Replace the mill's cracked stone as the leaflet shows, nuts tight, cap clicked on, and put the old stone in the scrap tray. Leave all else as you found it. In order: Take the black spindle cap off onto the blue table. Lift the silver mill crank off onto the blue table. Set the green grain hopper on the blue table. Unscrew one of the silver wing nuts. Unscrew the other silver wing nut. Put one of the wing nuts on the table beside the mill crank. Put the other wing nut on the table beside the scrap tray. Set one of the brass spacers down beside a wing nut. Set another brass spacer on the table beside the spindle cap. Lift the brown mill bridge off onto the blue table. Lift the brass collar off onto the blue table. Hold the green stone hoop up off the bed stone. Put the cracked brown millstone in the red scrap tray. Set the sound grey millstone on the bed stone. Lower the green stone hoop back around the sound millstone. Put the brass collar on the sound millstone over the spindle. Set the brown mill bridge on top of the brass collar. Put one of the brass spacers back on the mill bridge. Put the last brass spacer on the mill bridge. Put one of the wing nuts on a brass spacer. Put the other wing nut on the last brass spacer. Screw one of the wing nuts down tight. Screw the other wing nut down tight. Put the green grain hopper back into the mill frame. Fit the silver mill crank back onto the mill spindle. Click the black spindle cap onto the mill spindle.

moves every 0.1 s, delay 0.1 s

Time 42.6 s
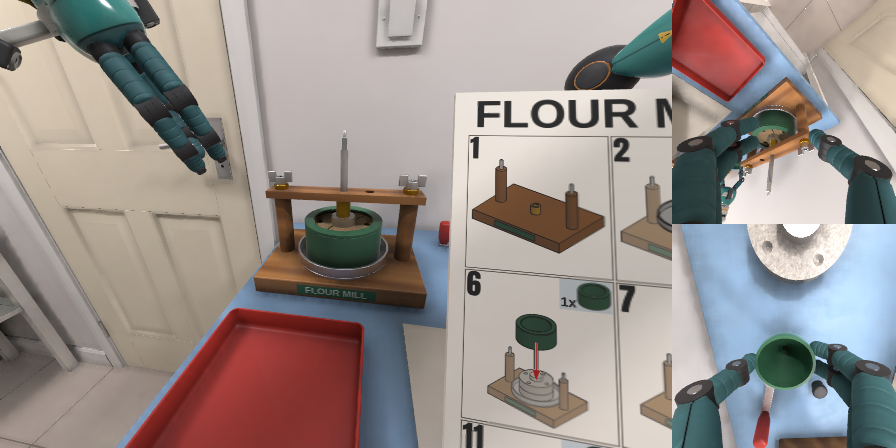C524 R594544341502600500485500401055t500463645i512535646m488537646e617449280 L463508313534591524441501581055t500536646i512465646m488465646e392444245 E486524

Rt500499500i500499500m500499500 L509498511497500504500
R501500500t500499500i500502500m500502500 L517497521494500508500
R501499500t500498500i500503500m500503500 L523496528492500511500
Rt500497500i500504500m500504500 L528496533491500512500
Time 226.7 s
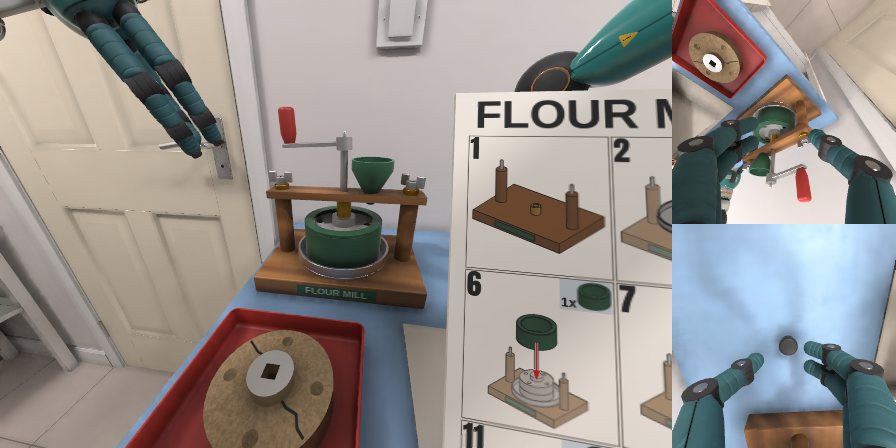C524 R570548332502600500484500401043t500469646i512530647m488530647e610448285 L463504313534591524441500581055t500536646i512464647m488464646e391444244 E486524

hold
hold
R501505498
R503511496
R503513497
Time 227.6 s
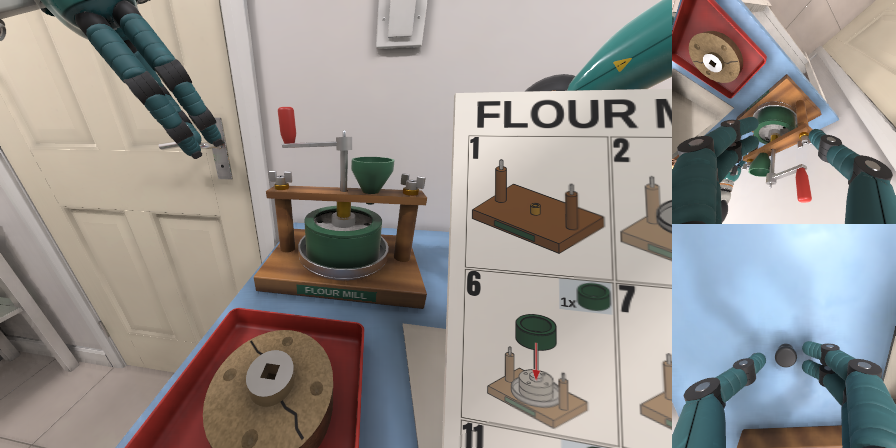C524 R571554331502600500484500401036t500473646i512526647m488526647e610451286 L463504313534591524441500581055t500536646i512464647m488464646e391445244 E486524

Rt500505500i500495500m500495500
Rt500505500i500495500m500495500
Rt500505500i500495500m500495500
Rt500505500i500495500m500495500
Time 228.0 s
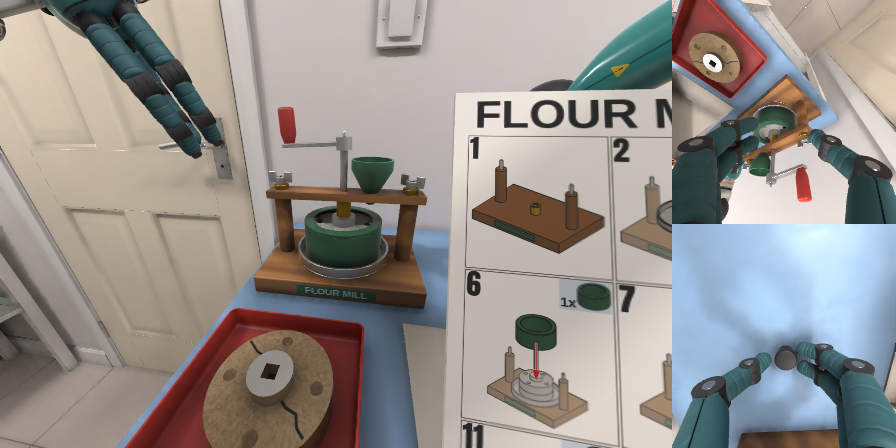C524 R571555331502600500484500401024t500479646i512521647m488520647e609451286 L463504313534591524441500581055t500536646i512464647m488464646e391445244 E486524

Rt500505500i500495500m500495500
Rt500505500i500495500m500495500
Rt500500499i500495500m500499500
Rt500499499i500495500
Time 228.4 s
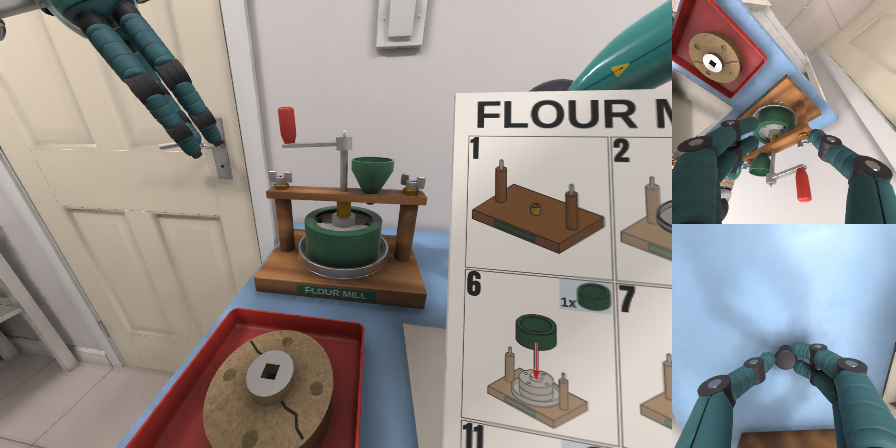C524 R571555331502600500484500401017t500482646i512516647m488517647e610451286 L463504313534591524441500581055t500536646i512464647m488464646e391445244 E486524

Rt500514495i500491497m500489496
Rt500527488i500484493m500480492
Rt500527487i500484492m500480491
R500496500t500525488i500483492m500479491
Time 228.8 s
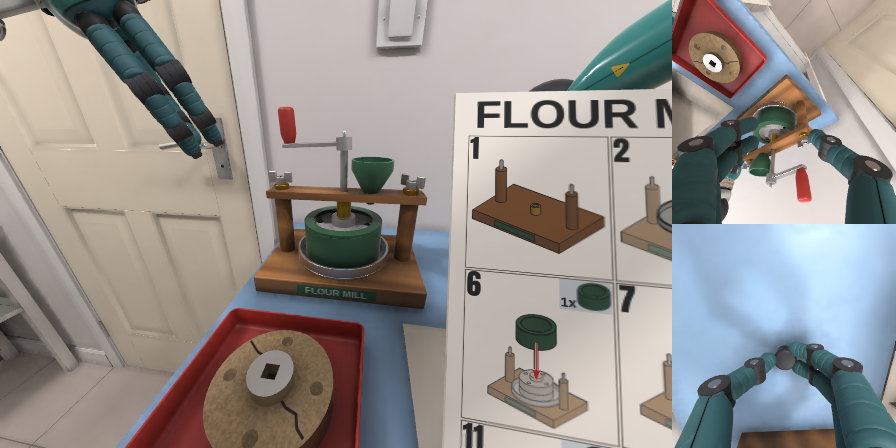C524 R571555331502600500484500401013t500485645i512513647m488516647e610451286 L463504313534591524441500581055t500536646i512464647m488464646e391445244 E486524

R500491500t500524488
R500486500
R500485499
R500487500
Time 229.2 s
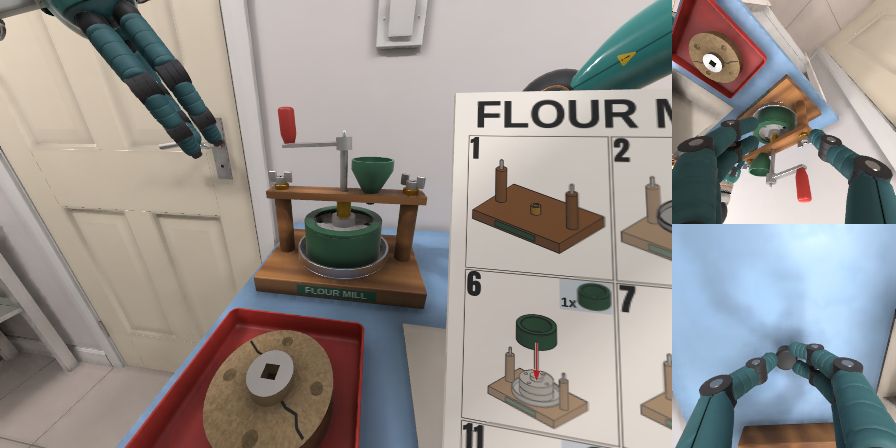C524 R571550331502600500484500401013t500485645i512513646m488516647e611449284 L463504313534591524441500581055t500536646i512464647m488464646e391445244 E486524

R500491500
hold
hold
hold
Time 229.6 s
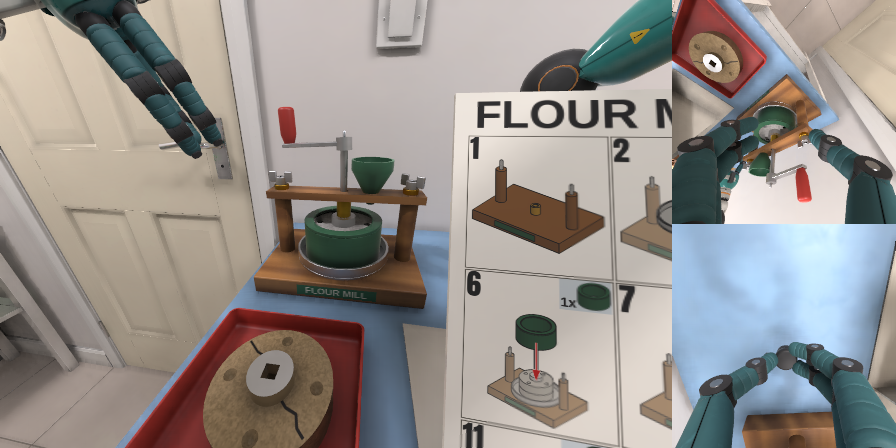C524 R571547331502600500484500401013t500485645i512513646m488516647e611448284 L463504313534591524441500581055t500536646i512464647m488464646e391445244 E486524

R499493500
R498484501
R492473501
R486465501e496484497
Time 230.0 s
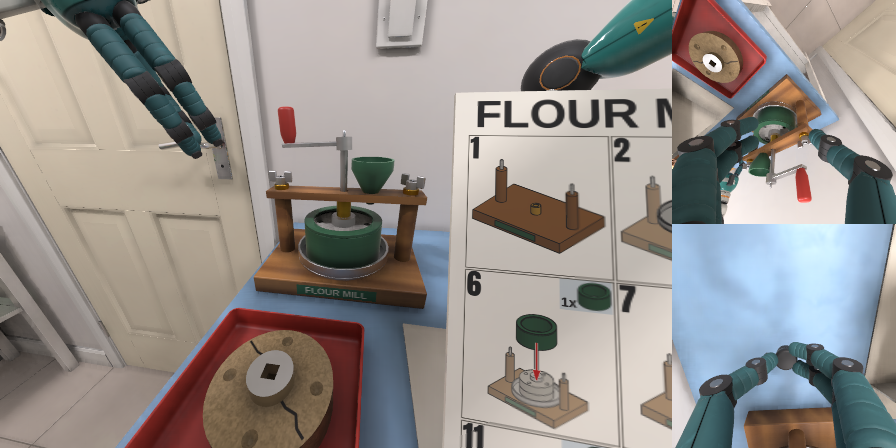C524 R570543331502600500484500401013t500485645i512513646m488516647e612446282 L463504313534591524441500581055t500536646i512464647m488464646e391445244 E486524

R478460503
R472458504
R467459504
R464461504
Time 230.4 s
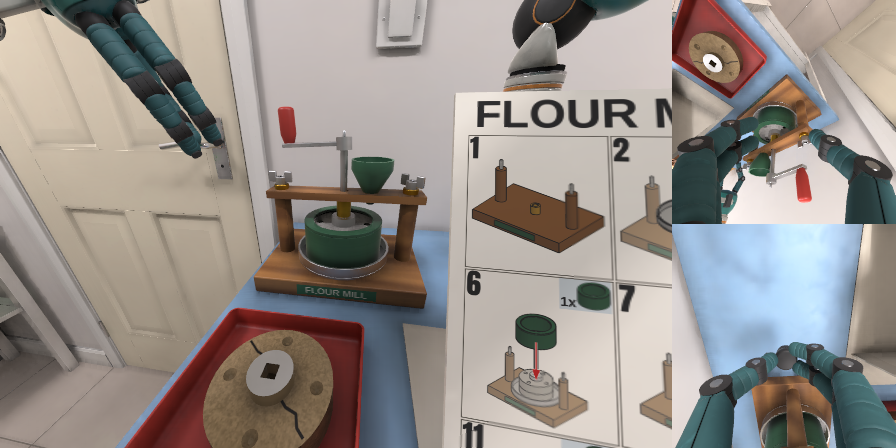C524 R560525332501600500484501401013t500485645i512513646m488516647e607438283 L463504313534591524441500581055t500536646i512464647m488464646e391444244 E486524

R462464504499499499500
R461465505e471483509
R460466505500500500500
R459467505
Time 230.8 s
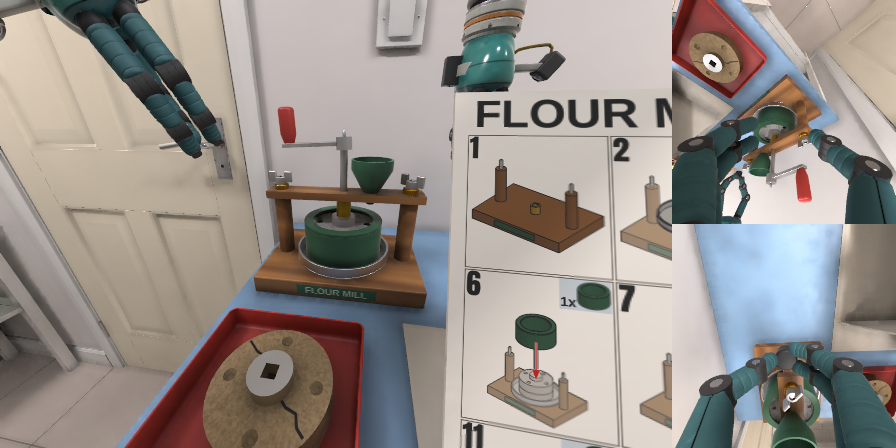C524 R543510334502600500485500401013t500485645i512513646m488516647e596432287 L463504313534591524441500581055t500536646i512464647m488464646e391444244 E486524

R459469504
R458470505
R456472505
R456474505
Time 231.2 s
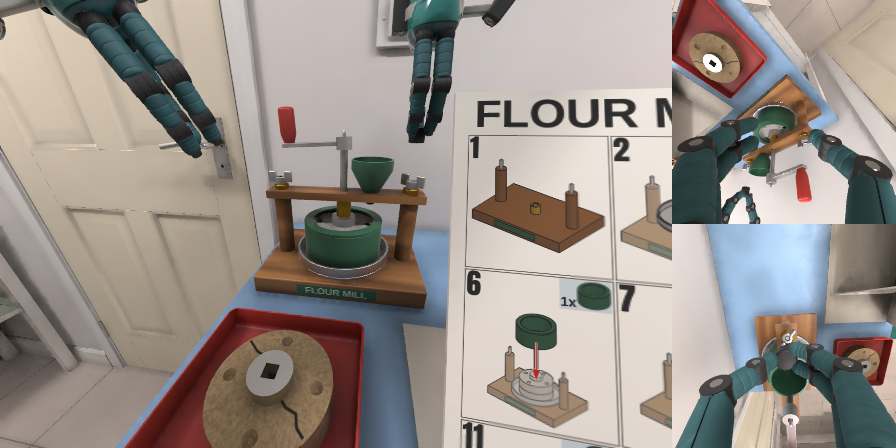C524 R526496335502600499485500401013t500485645i512513646m488516647e581428290 L463504313534591524441500581055t500536646i512464647m488464646e391444244 E486524

R457478505
R461485504
R472497504
R482506503
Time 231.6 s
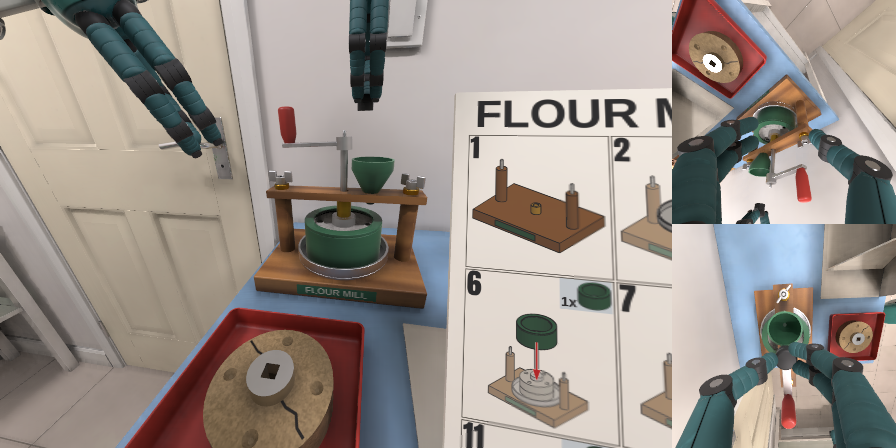C524 R508488337502600499485499401013t500485645i512513646m488516647e565428292 L463504313534591524441500581055t500536646i512464647m488464646e391444244 E486524

R492510501
R498509500
R501507500t500523489i500482491
R501505500
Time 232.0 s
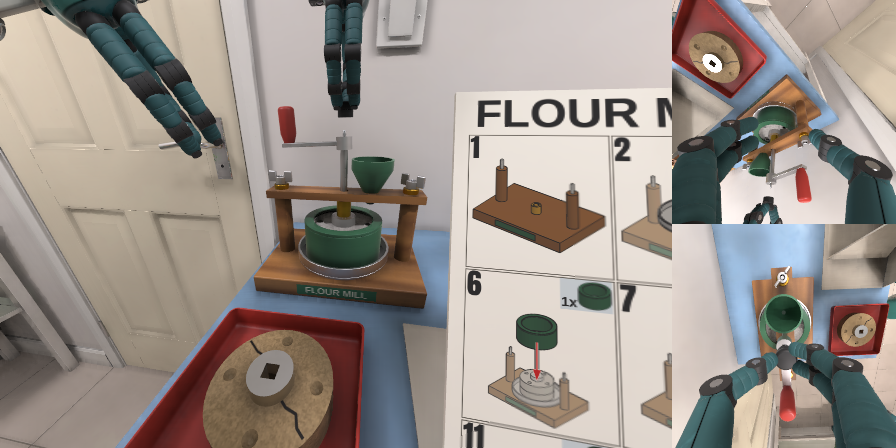C524 R505492337502600499485499401013t500485645i512513646m488516647e564429293 L463504313534591524441500581055t500536646i512464647m488464646e391444244 E486524

hold
hold
hold
R499503501
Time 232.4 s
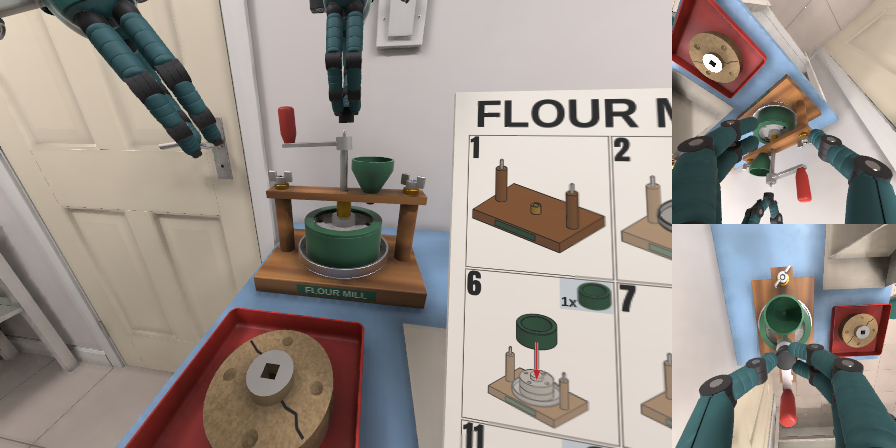C524 R505493337502600499485499401012t500485645i512513646m488516647e564429294 L463504313534591524441500581055t500536646i512464647m488464646e391444244 E486524

R498507502500500501500e498500500
R499509501
R500509500
R500509500
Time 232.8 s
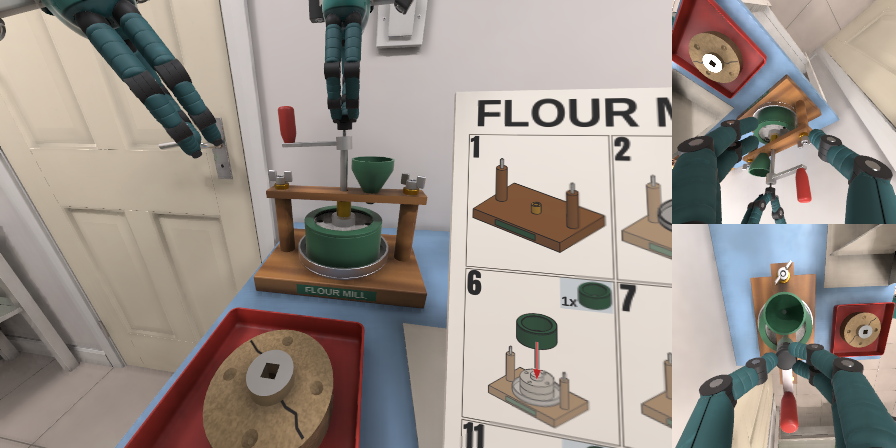C524 R504496338501600499485499401012t500485645i512513646m488516647e564430294 L463503313534591524441500581055t500536646i512464647m488464646e391444244 E486524

R500510500
R500509500
R500510500t500526487i500481491m500476490
R500509501t500529484i500478489m500474488
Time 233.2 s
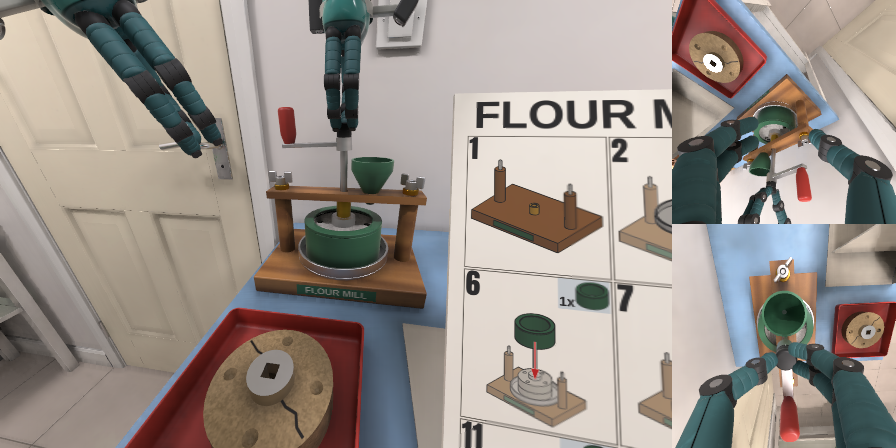C524 R504498338500600500485500401012t500485645i512513646m488516647e564431294 L463504313534591524441500581055t500536646i512464647m488464646e391445245 E486524

R501509501t500532482i500476488m500472486
Rt500533480m500472487
hold
Rt500530483i500478490m500474489
R500506501t500525487i500483492m500479491
R500504501t500519491i500487495m500483494
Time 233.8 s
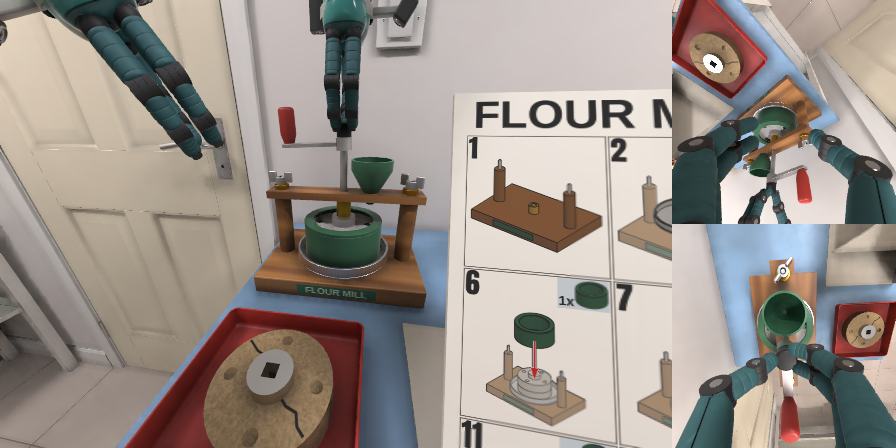C524 R504498338500600499485499401012t500485645i512513645m488516646e564431295 L463504313534591524441501581055t500536646i512464647m488464646e391445245 E486524

R500502500t500513495i500492497m500488496
R500501500t500509497i500494498m500491497
Rt500507498i500496499m500492498
Rt500506498i500497499m500494498
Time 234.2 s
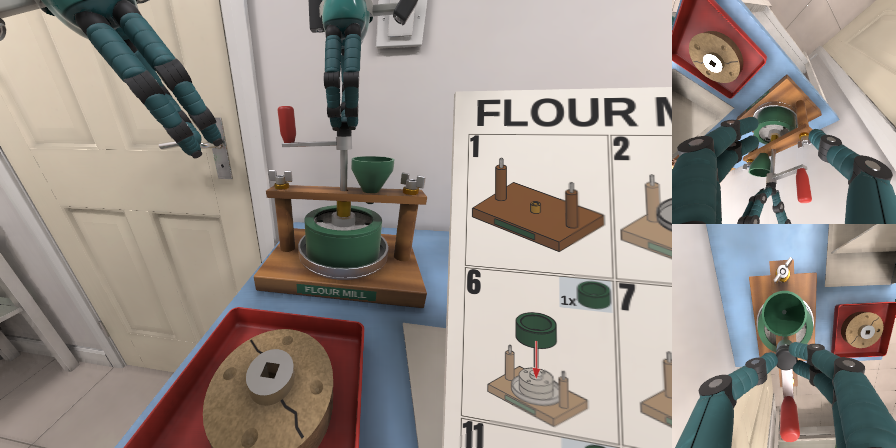C524 R504497338501600499485499401014t500484645i512514646m488517647e564431294 L463503313534591524441500581055t500536646i512464647m488464646e391444245 E486524

R500500500t500505498i500498499
R500499500t500505499m500495499
R500498500t500504499i500498500
Rm500496499
R500497500i500499500
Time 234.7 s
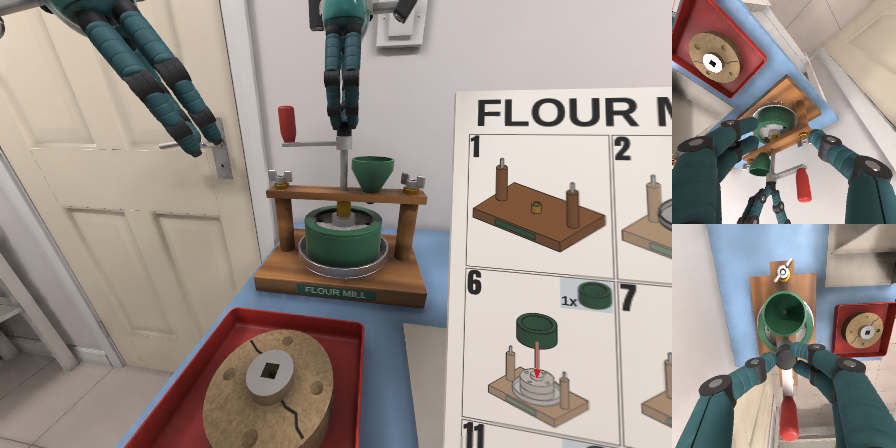C524 R504497338501600499485499401015t500483646i512515646m488517647e564430294 L463503313534591524441500581055t500536646i512464647m488464646e391444244 E486524

R500496500t500504499
hold
Rt500502499
Ri500499500
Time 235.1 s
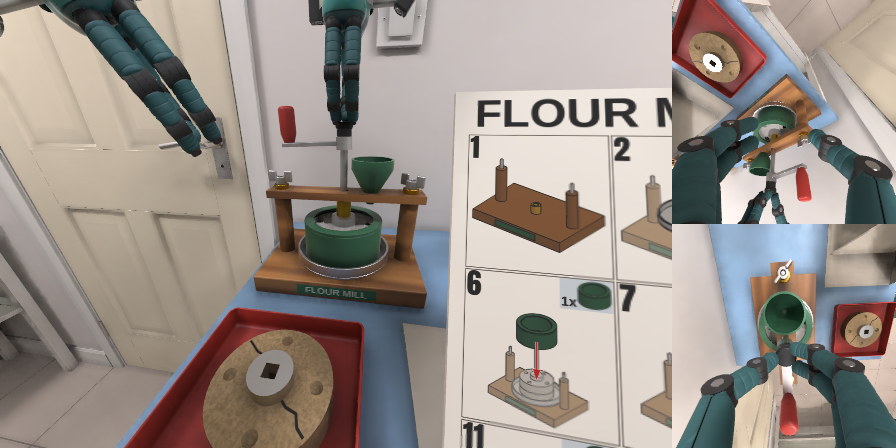C524 R504496338501600499485500401011t500486645i512514646m488515646e564430294 L463503313534591525441500581055t500536646i512464647m488464646e391444244 E486524

hold
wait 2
R500501501t500499500i500501500m500499500 L495499497
R500500501t500495500i500505500m500504500 L489497493
R500499500t500490500i500510500m500509500 L479494486
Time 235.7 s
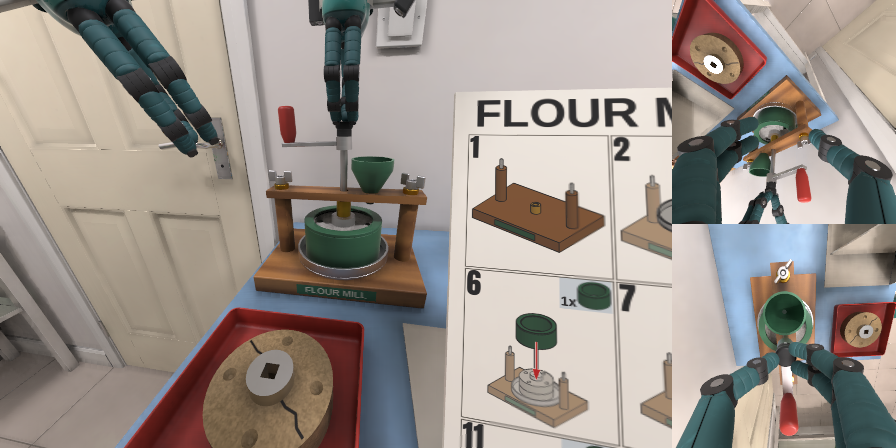C524 R504496338501600499485499401012t500485645i512514646m488515646e563430294 L461503312534591525441500581055t500536646i512464647m488464646e390444242 E486524

Rt500489500i500511500m500510500 L472493481
L467491477
L466490476
R500500500 L471492480
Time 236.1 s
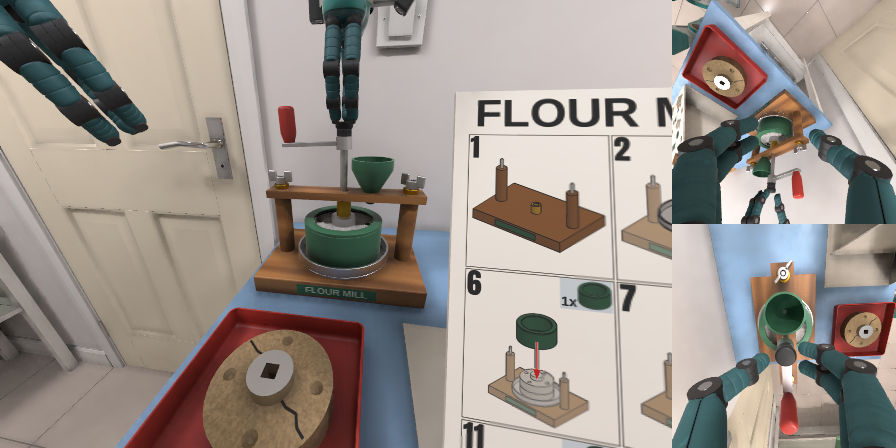C524 R504495338501600499485499401033t500475645i512525646m488524646e564430294 L447499302534591525441500581055t500536646i512464647m488464646e381444229 E486524

R500499500 L479495485
R501494501 L486496491
R501488499 L491498494
R505481493 L496499497
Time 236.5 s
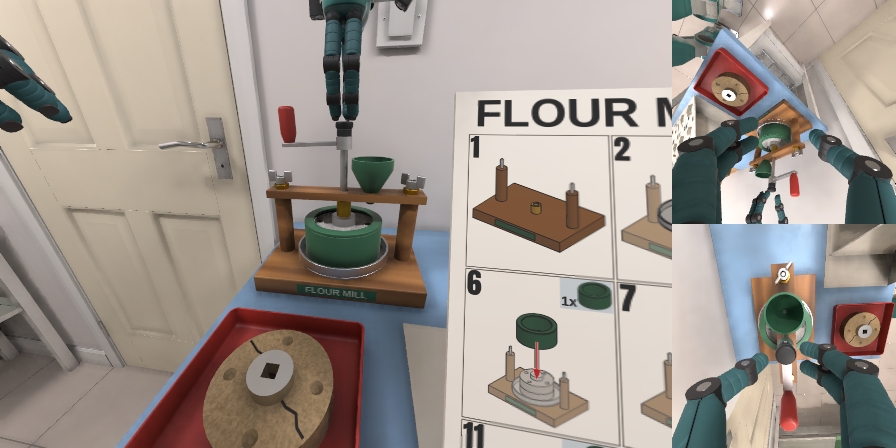C524 R505493338501600499485499401034t500474645i512525646m488525646e564429293 L441497298535591524441500581055t500536646i512464647m488464646e378443222 E486524

R511478485
R518479476
R525483468
R529487463
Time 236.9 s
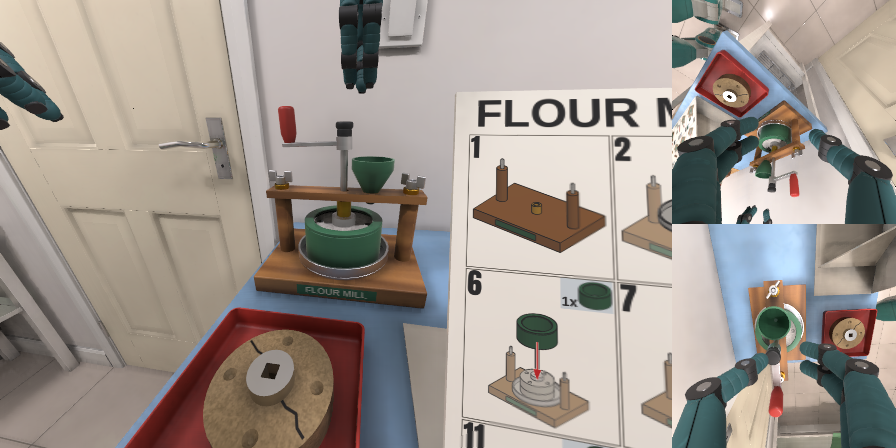C524 R512484328501600500485500401034t500474645i512525646m488525646e575422288 L440497297535591524441501581055t500536646i512464647m488464646e377443221 E486524

R529491461
R529494460e537490480
R529495461e538492478
R529496462e536496479
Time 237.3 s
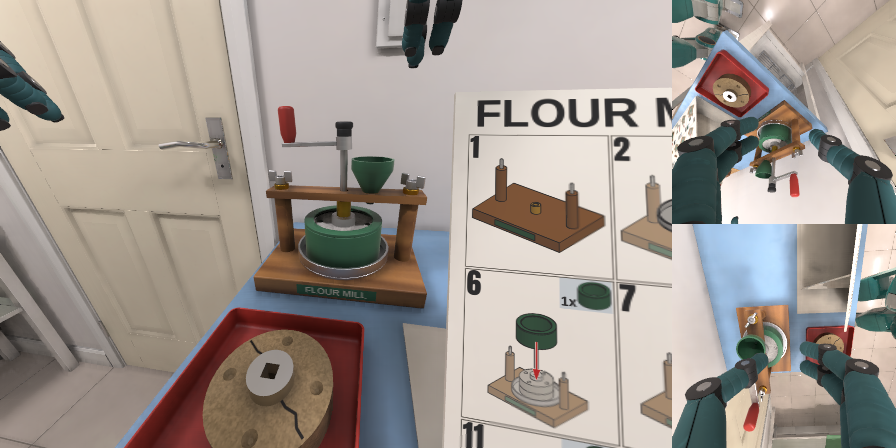C524 R525481311501600501485501401034t500474645i512525646m488525646e592418279 L440497297535591524441501581055t500536646i512464647m488464646e378443221 E486524

R527497465
R522498472
R516500480
R510499487
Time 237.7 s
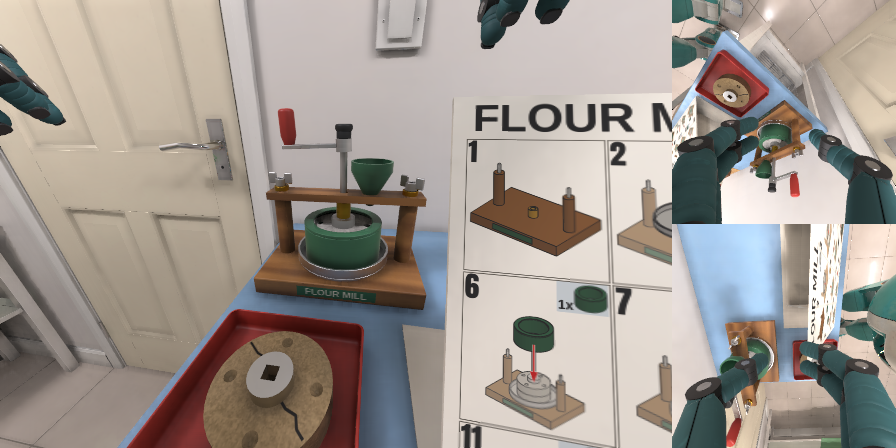C524 R534481299501600500485501401034t500474645i512525646m488525646e603419273 L440498297535591524441501581055t500536646i512464647m488464646e378444222 E486524

R506499492
R503500496
hold
hold
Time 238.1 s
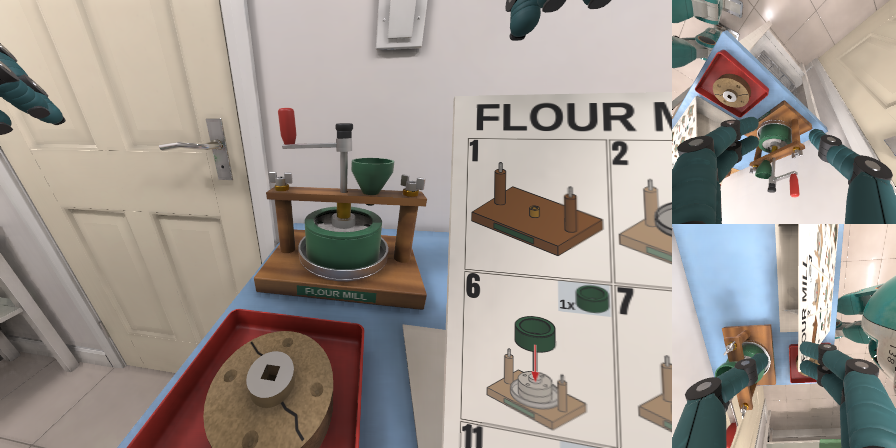C524 R536480297501600500485500401034t500474645i512525646m488525646e606419271 L440497297534591524441501581055t500536646i512464647m488464646e378444221 E486524

hold
hold
hold
hold
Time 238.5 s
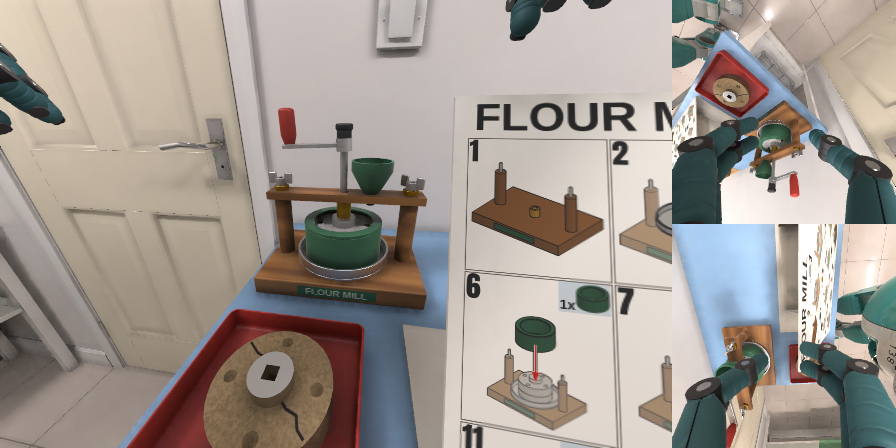C524 R536480297501600500485500401034t500474645i512525646m488525646e605419271 L440497297534591524441501581055t500536646i512464647m488464646e378444221 E486524

hold
hold
